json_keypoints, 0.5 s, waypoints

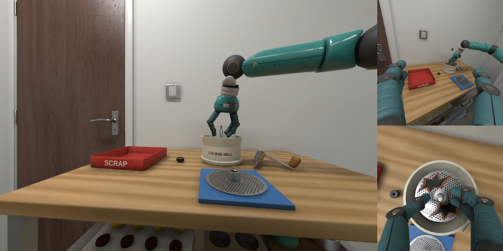R 576 -366 113, 40 -11 -91, -25 -97 1, 38, tips 0 -28 145, 12 28 146, -12 27 147. L 440 179 318, 48 -87 -7, -87 -49 8, 126, tips 0 75 145, 12 -74 147, -12 -74 147. Base. Head -25 0. Camera 179 -38 141, 91 -42 0, -42 -91 0
{"right": {"points": [527.7, -352.4, 222.5, 583.4, -337.4, 113.3, 568.7, -394.0, 113.7], "thumb": [0.0, -28.2, 145.5], "index": [11.5, 27.7, 146.3], "middle": [-11.5, 27.2, 146.7]}, "left": {"points": [382.1, 284.0, 326.5, 376.6, 143.7, 324.3, 503.6, 214.9, 312.0], "thumb": [0.0, 75.1, 145.4], "index": [11.5, -74.1, 146.5], "middle": [-11.5, -74.1, 146.5]}, "base": [0.0, 0.0, 0.000], "head": [-0.436, 0.001]}

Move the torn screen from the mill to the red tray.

{"right": {"points": [527.4, -352.4, 200.5, 583.1, -338.1, 91.4, 568.8, -393.1, 91.7], "thumb": [0.0, -26.2, 145.5], "index": [11.5, 25.7, 146.2], "middle": [-11.5, 25.3, 146.7]}, "left": {"points": [382.0, 284.2, 326.6, 376.5, 143.8, 324.5, 503.5, 215.1, 312.2]}, "base": [-0.1, 0.0, 0.000], "head": [-0.436, 0.000]}
